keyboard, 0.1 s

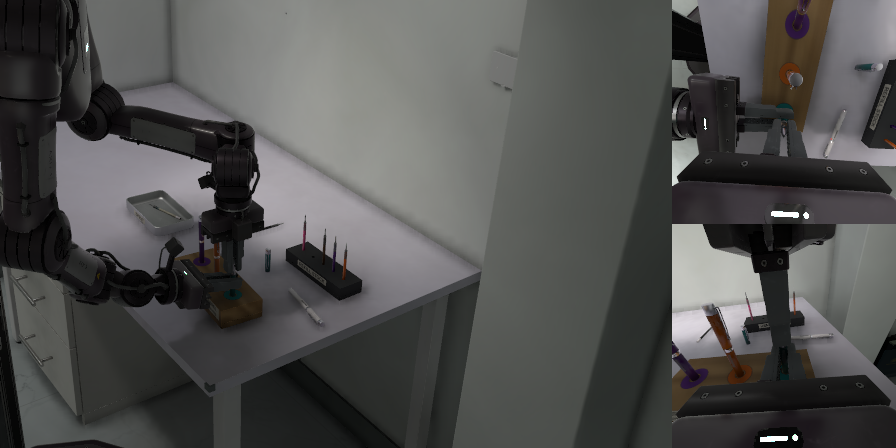R -145 923 1419, 82 21 53, 54 0 -84, 9. L -146 886 1419, 0 100 0, 81 0 59, 8. Base. Camera 998, 3 48 87, 100 -6 0

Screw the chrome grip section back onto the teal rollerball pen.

R> x9 L> z17
